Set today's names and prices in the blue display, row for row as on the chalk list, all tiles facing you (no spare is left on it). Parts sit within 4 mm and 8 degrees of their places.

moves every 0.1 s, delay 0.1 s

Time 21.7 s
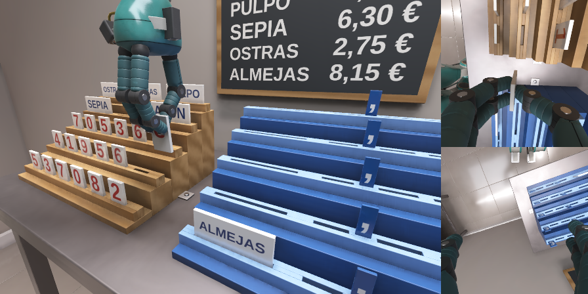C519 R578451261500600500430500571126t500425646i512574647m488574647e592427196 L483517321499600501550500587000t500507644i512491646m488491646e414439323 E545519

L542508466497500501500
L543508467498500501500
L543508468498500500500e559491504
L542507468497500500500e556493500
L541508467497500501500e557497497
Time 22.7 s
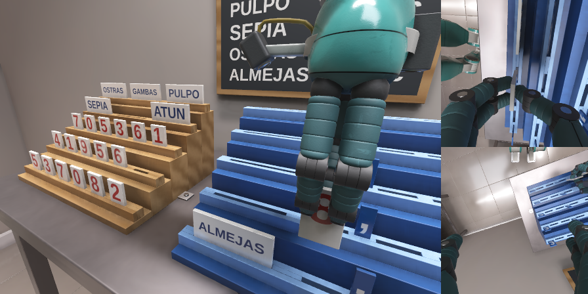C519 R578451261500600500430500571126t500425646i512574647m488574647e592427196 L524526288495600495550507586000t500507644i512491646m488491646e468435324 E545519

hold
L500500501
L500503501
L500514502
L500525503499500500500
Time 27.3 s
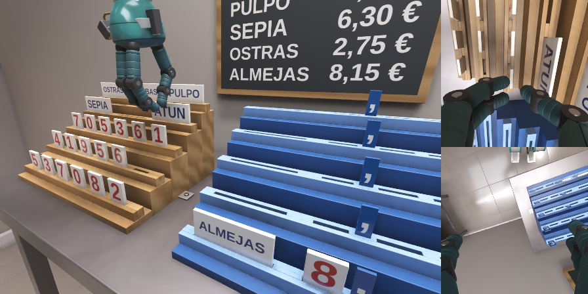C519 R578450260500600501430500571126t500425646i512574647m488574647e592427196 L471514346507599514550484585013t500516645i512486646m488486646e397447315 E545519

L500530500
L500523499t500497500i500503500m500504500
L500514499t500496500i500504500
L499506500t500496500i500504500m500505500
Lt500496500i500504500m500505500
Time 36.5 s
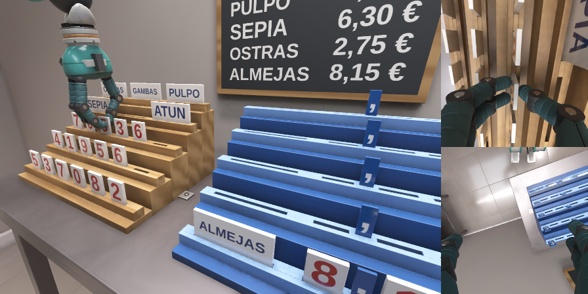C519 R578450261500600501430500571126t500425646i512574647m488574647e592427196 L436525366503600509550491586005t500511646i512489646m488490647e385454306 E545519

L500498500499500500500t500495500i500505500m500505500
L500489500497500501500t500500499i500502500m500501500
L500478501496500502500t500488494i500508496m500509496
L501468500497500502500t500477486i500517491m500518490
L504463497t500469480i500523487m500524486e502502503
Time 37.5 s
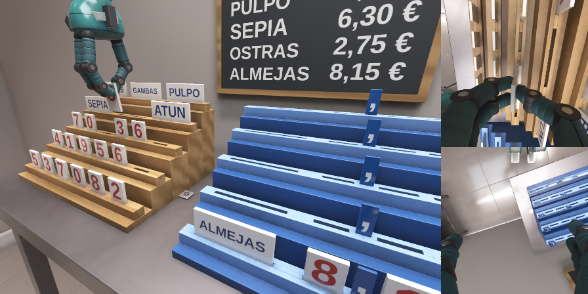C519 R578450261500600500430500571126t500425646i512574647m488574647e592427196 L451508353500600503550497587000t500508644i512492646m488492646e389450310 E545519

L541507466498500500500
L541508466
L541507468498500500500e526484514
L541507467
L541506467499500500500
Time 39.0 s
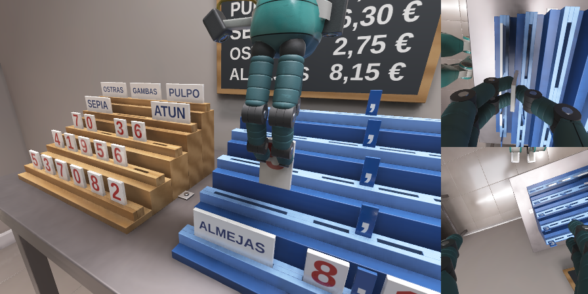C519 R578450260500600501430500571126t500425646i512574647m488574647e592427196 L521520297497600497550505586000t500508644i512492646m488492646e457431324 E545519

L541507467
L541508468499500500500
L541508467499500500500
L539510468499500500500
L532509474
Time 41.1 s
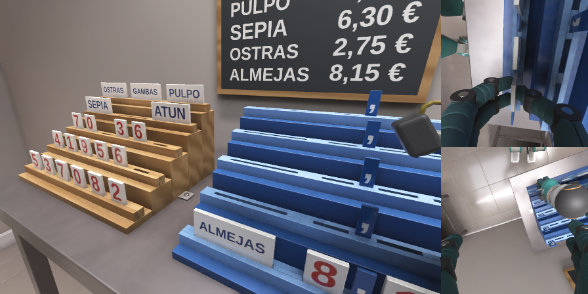C519 R578451261500600501430500571126t500425646i512574647m488574647e592427196 L548541276495600492549509587000t500508644i512492646m488492646e495445313 E545519

hold
hold
hold
L500501500t500479488i500518490m500519490
Lt500493497i500507497m500507497
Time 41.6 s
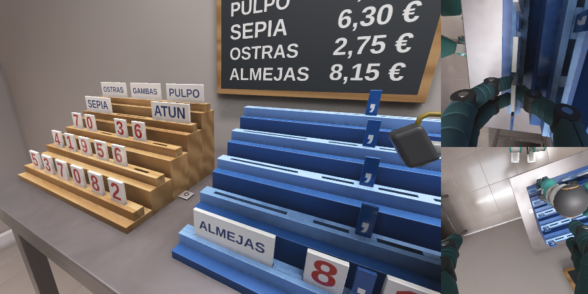C519 R578450261500600501430500571126t500425646i512574647m488574647e592427196 L548542276495600492549509587000t500508644i512492646m488492646e496445313 E545519

Lt500501500i500499500m500499500
Lt500502500i500498500m500498500
Lt500503500i500497500m500497500
Lt500503500i500497500m500497500
Lm500497500
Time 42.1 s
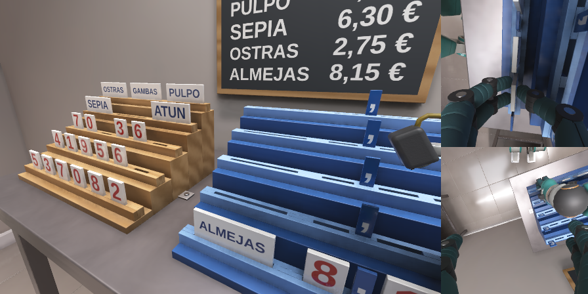C519 R578450261500600500430500571126t500425646i512574647m488574647e592427196 L548542276495600492549509587006t500512645i512489646m488489646e496445313 E545519

L500498500t500502500i500498500m500497500
L500487500t500502500i500498500
L499474501
L493466507t500502500m500499500
L485465515501500500500
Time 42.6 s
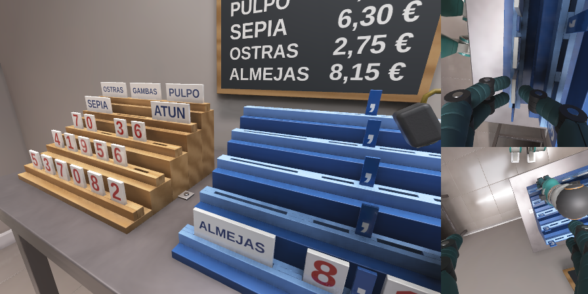C519 R578450261500600501430500571126t500425646i512574647m488574647e592427196 L547532277495600492549509587011t500514645i512486646m488486646e491439314 E545519

L475474525502500499500i500499500
L468483533
L464488537501500500500
L463489538
L463490537502501500500t500500501e453494512
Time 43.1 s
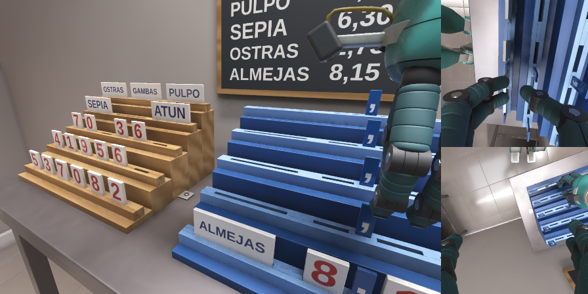C519 R578450261500600501430500571126t500425646i512574647m488574647e592427196 L532523292496600494549507587012t500515645i512485646m488486647e468433323 E545519

L464490537502500499500e452495509
L464490537e451498507
L463492538501500500500
L464489538502501500500
L464490537502500500500
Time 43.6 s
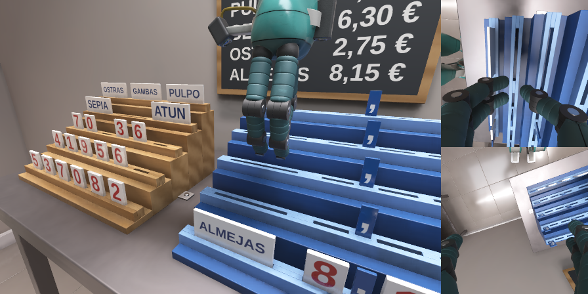C519 R578450261500600501430500571126t500425646i512574647m488574647e592427196 L512517313498600497550504587013t500515646i512485646m488486647e441433326 E545519

L464490537502500499500
L464490537
L464490538502500500500
L464490538
L464490537502500500500e467508489
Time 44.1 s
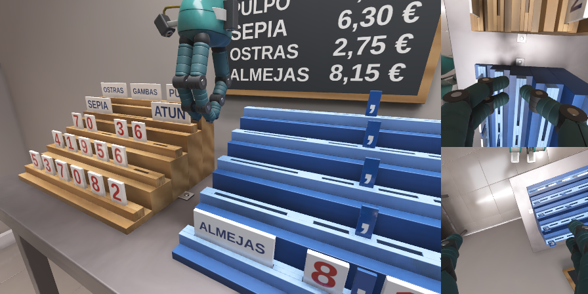C519 R578451261500600501430500571126t500425646i512574647m488574647e592427196 L490511336499600500550500587013t500515646i512485646m488486647e418438324 E545519

L464490537502500499500e471506489
L464490537
L463490538502500500500
L464491538502500500500
L464490537502500500500
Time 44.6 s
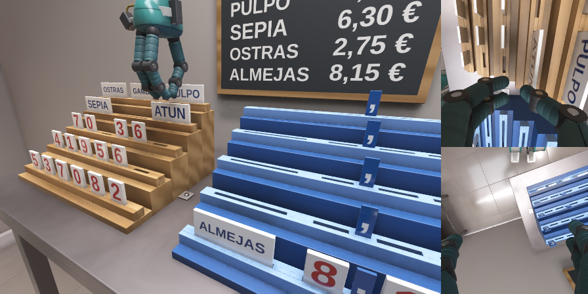C519 R578450261500600501430500571126t500425646i512574647m488574647e592427196 L470506356501600502550497587013t500515646i512485646m488486647e404443319 E545519

L464490537502500500500
L464490537502500499500
L464490537502500499500
L464490537
L465490538502500500500
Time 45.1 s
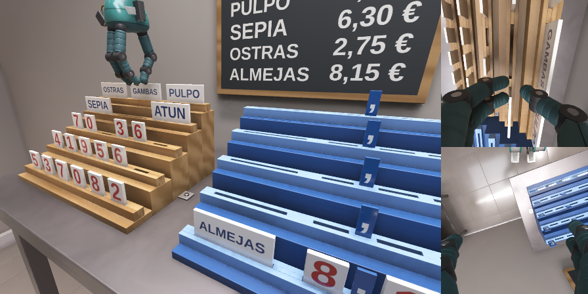C519 R578450261500600501430500571126t500425646i512574647m488574647e592427196 L450500377502600505550495587013t500515646i512485646m488486647e400445317 E545519

L465490538502500500500
L464491538502500500500
L465491536502500499500e515495507
L471492530
L479493523502500500500
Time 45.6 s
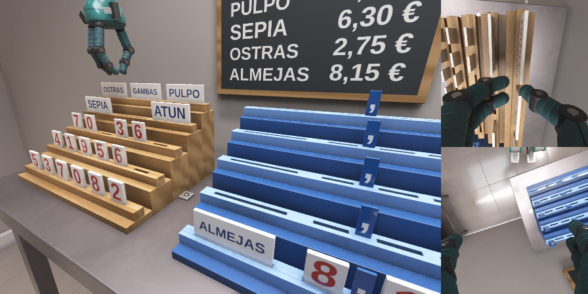C519 R578450261500600501430500571126t500425646i512574647m488574647e592427196 L432496395504600507550492586013t500515646i512485646m488486647e407444321 E545519

L488497513
hold
hold
hold
L499516500
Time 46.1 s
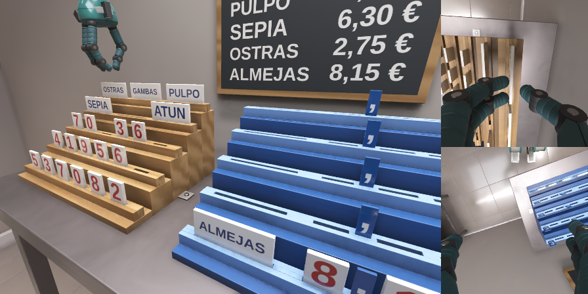C519 R578450261500600501430500571126t500425646i512574647m488574647e592427196 L428494399504600508550491586013t500515646i512485646m488486647e409444322 E545519

L498531499500500501500
L498532499
L499524500t500495500i500504500m500504500
L500513500t500494500m500505500
L500505500t500494500i500504500
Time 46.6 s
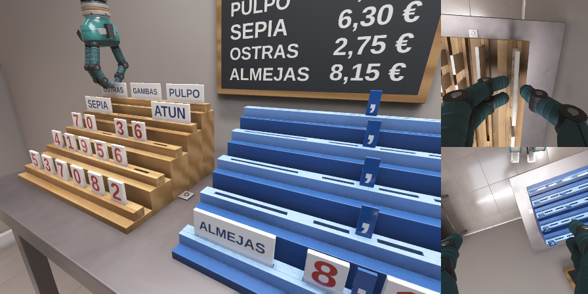C519 R578450261500600500430500571126t500425646i512574647m488574647e592427196 L427507399503600508550492586007t500512646i512488646m488488647e407447322 E545519

Lt500494500i500505500m500505500
L500499500t500497500m500505500
L500490500497500501500t500500499i500502500m500500499
L500479501495500503500t500487493i500508496m500509495
L502467500t500475486i500517492m500518491
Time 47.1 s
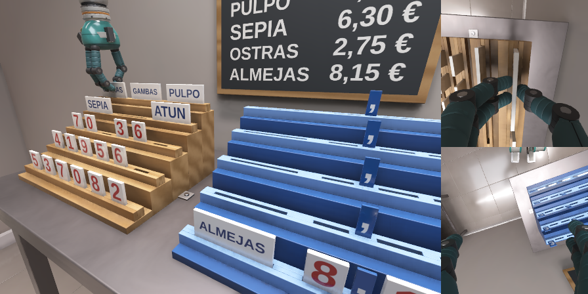C519 R578450261500600500430500571126t500425646i512574647m488574647e592427196 L427503399501600504550496586002t500509646i512491647m488491646e411446324 E545519

L504462496t500468479i500523487m500524487
L514471484500500501500t500470480
L526486471499499502500t500471481i500523487m500524487
L533500464
L536508462499500502500
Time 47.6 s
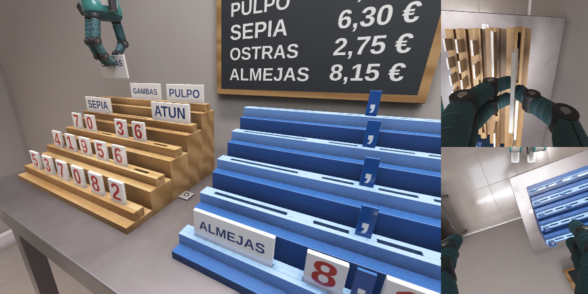C519 R578450261500600500430500571126t500425646i512574647m488574647e592427196 L436491391499600503549498587000t500507645i512491646m488491646e406443320 E545519

L537512461e489500492
L536512461499500501500
L536512462499500501500
L536512462498500502500
L536512462
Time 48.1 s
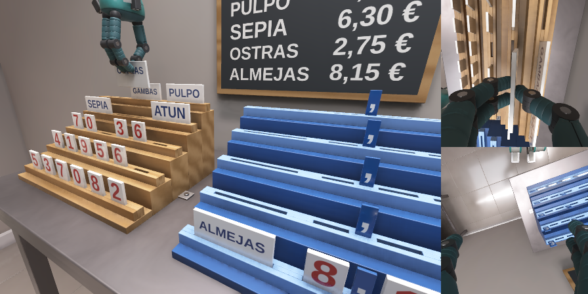C519 R578450261500600500430500571126t500425646i512574647m488574647e592427196 L455498370495600503550500587000t500507645i512491646m488491646e403443318 E545519

L536512461499500501500
L536511461499500502500
L536511462e520489506
L536512462499500501500
L536511461499500501500
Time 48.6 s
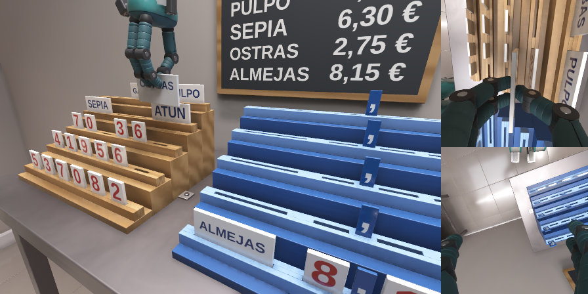C519 R578450260500600501430500571126t500425646i512574647m488574647e592427196 L477505346492600502550503587000t500507645i512491646m488491646e411438321 E545519

L536512462499500502500
L536512462499500502500
L536512462e539488506
L536511462499499501500e541487504
L535512462499499501500e545491503
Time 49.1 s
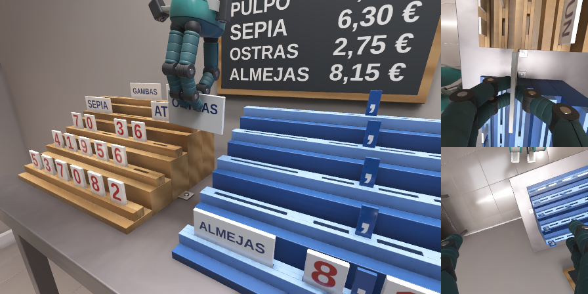C519 R578450260500600501430500571126t500425646i512574647m488574647e592427196 L495511327489599501550505587000t500507645i512491646m488491646e432432325 E545519

L534516464499500502500e547494502
L529512471
L520511478499500500500
L511506488t500472482i500524487
hold
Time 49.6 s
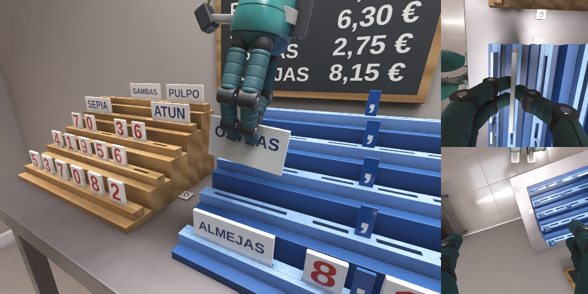C519 R578451261500600500430500571126t500425646i512574647m488574647e592427196 L510517311486599500549507587000t500507645i512491646m488491646e450431325 E545519

hold
hold
hold
hold
L499514501
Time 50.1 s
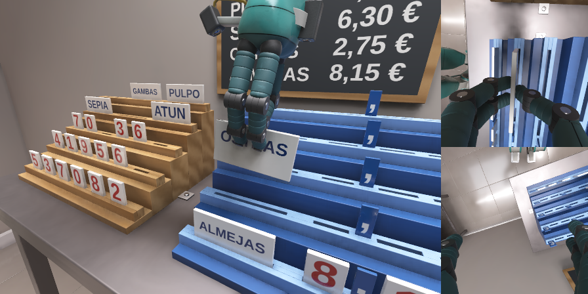C519 R578450261500600501430500571126t500425646i512574647m488574647e592427196 L510518311487599500549507587000t500507645i512491646m488491646e450431325 E545519

L499527502500500501500
L499527502
L501518501
L501511499
L500508499
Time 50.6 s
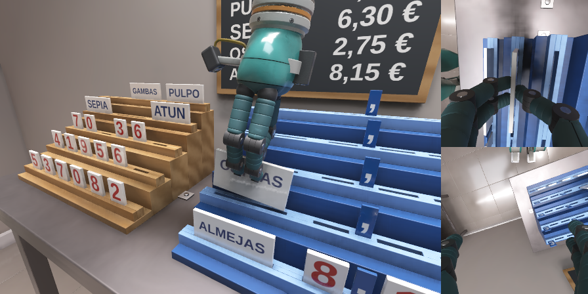C519 R578450261500600500430500571126t500425646i512574647m488574647e592427196 L510529311486599499549507587000t500507645i512491646m488491646e454436327 E545519

L501505499500500499500
L502503499499500498500
L501504500498500497500
L499506501497500495500
L498507502497500494500
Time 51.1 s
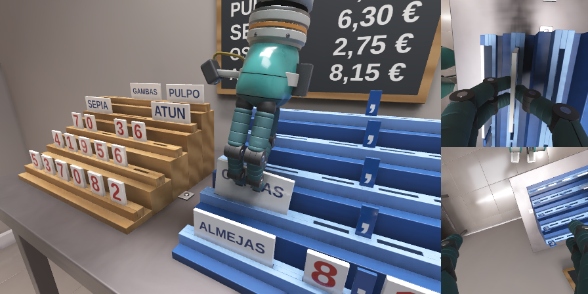C519 R578450261500600501430500571126t500425646i512574647m488574647e592427196 L510532311492600496549507587000t500507645i512491646m488491646e452438328 E545519

L497507502497500495500
hold
hold
hold
L500501500t500485493i500513494m500513495
Lt500501500i500501500m500501500
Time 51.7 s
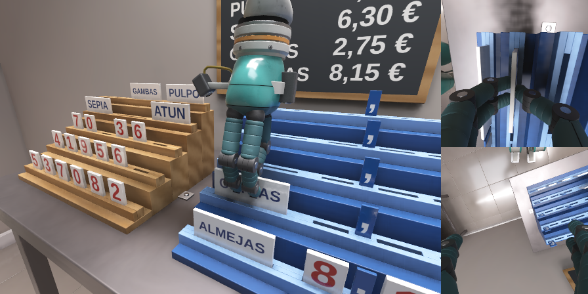C519 R578450261500600501430500571126t500425646i512574647m488574647e592427196 L509533312495600494550508586000t500507645i512491646m488491646e448439329 E545519

L500501500t500501500i500499500m500499500
Lt500502500i500497500m500497500
Lt500503499i500496499m500496499
Li500496500m500496500
Lt500503500i500497500m500497500
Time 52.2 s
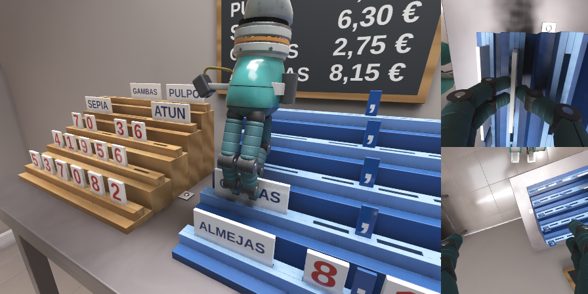C519 R578451261500600500430500571126t500425646i512574647m488574647e592427196 L509534312495600494550508587006t500510645i512488646m488488646e448439329 E545519

L500498500t500504500i500499500m500499500
L500487500
L498474500e488487495
L487470502502500499500t500501501i500500501e476485493
L476473506503500498500t500501501e463489493
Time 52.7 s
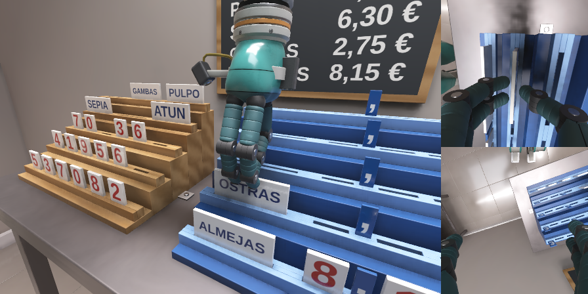C519 R578450260500600501430500571126t500425646i512574647m488574647e592427196 L508526312495600495550507587012t500515645i512486646m488486646e443435327 E545519

L465487508503500498500
L459501510503500498500m500499501
L457507511504500498500
L456508511504500498500
L456509511504500498500
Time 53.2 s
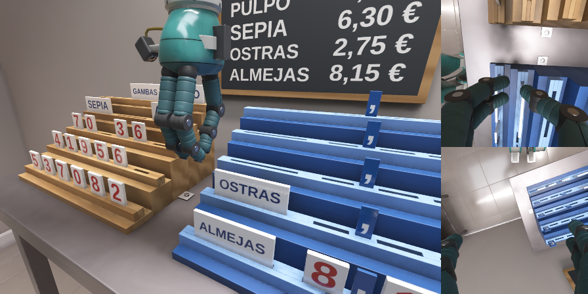C519 R578451261500600500430500571126t500425646i512574647m488574647e592427196 L488523317500600501550499587013t500516646i512486647m488485647e415440323 E545519

L456509511504500498500
L456509511504500499500
L458509510503500499500
L464507509
L471506507501500500500e471519477
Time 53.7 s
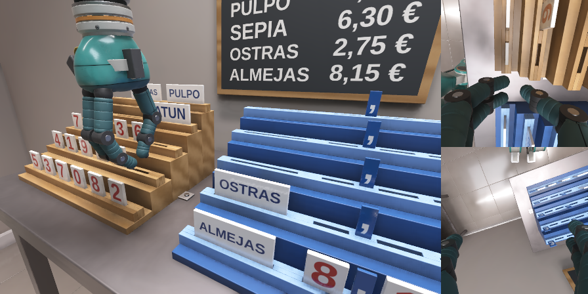C519 R578451261500600501430500571126t500425646i512574647m488574647e592427196 L463528323504600508550492586013t500516646i512486647m488485647e389451310 E545519

L484503504
hold
hold
L500500500
L500503500
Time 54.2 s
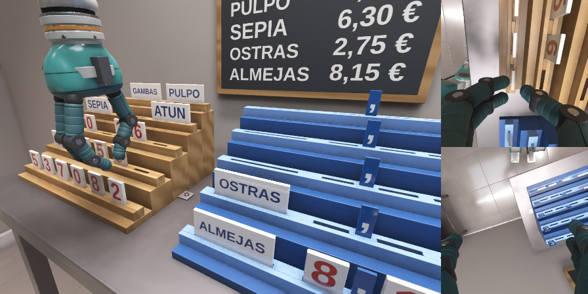C519 R578450261500600501430500571126t500425646i512574647m488574647e592427196 L459529324503600508550491586013t500516646i512486647m488485647e385454306 E545519

L501515500
L501527500
L501528500
L500523500t500495500i500505500m500505500
L500514500i500506500m500506500
